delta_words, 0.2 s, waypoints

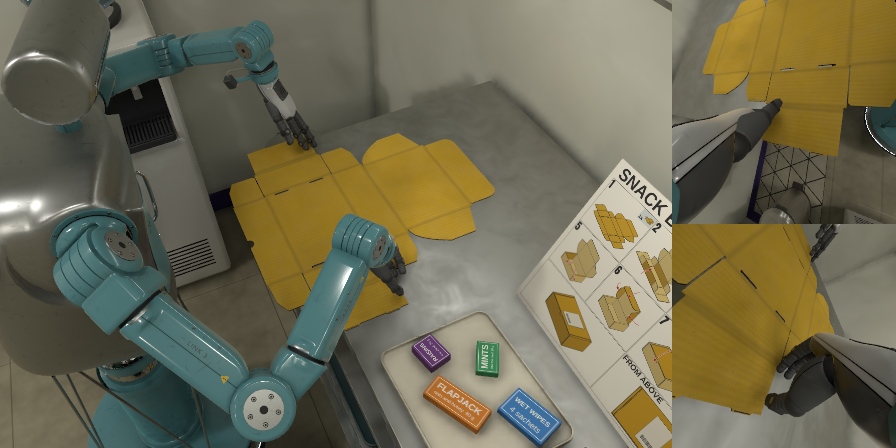R 34 916 705, 38 91 -14, -2 16 99, 35, tips 15 22 124, 21 72 126, 4 72 125. L -231 899 1143, -43 89 15, -85 -46 27, 28, tips 56 -104 74, 26 -141 101, 4 -153 103. Base. Camera 1788, -6 73 68, 100 8 0

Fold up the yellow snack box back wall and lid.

R left 3 down 8 near 1 tipnear 1 ccw 1 tipleft 1 open 2t500500500i502505500m500500499 L down 1 tipleft 1 close 1t500500500i501497496m501504504 B500500500
